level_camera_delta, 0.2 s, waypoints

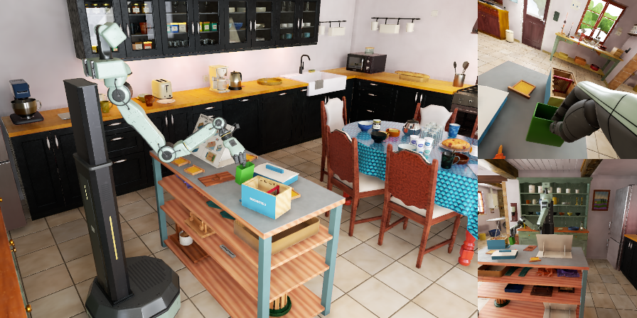R 15 831 1920, 22 96 14, 48 2 -88, 0, tips 20 48 148, 23 64 150, 8 54 76, -14 51 68. Base. Camera 1007, 0 39 92, 100 1 0

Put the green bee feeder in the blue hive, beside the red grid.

R516447480502501502500t501513495i502485494m500500500r500500500 B500500500
